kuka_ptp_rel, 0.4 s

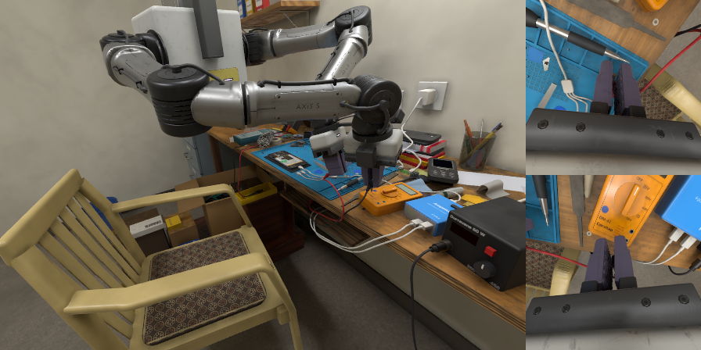R joints 75 11 -83 63 83 -76 133, 632 -5 85, 2 23 -97, 99 12 5, 7. L joints 95 16 -121 101 66 -59 101, 525 36 60, 34 -1 -94, 8 -100 4, 7. Torso joints 276. Base. Camera 813 -480 331, -67 60 -43, 70 71 -10

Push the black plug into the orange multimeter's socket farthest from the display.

R: PTP_REL {A1 1.92, A2 -8.47, A3 -3.55, A4 -14.12, A5 -0.59, A6 -6.31, A7 -10.60}
R: GRIP(0.0)
L: PTP_REL {A1 0.24, A2 -2.08, A3 0.27, A4 -1.66, A5 1.73, A6 -3.31, A7 3.94}
L: GRIP(0.5)
